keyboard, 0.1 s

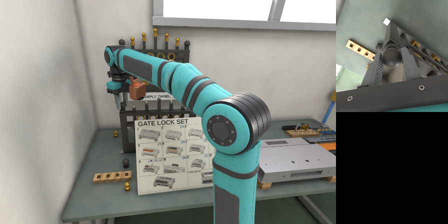R -207 338 744, 1 100 0, 56 0 83, 33. Base. Camera 615, 1 44 90, 100 -3 0

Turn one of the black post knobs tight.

> q6 x32
